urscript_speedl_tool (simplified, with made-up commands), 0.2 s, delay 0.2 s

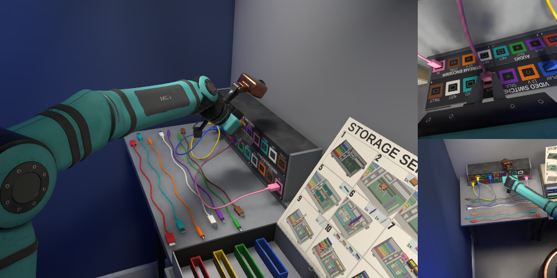R 126 506 928, 66 71 26, -37 0 93, 19. Camera 641, 1 48 88, 100 -2 0

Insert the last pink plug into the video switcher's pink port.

speedl(in_tool([-0.016, 0.003, 0.019, 0.00, 0.00, 0.00]), a=5)
rq_move(255)
